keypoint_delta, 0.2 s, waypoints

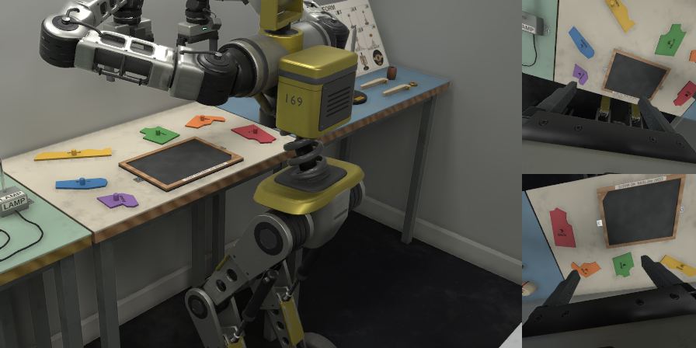R -153 527 1722, 0 100 0, -62 0 -79, 110. L -300 481 1501, 0 100 0, 62 0 79, 110. Base. Camera 767, 2 45 89, 100 -4 0

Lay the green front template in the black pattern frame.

R489518504476499470524499530 L500500500
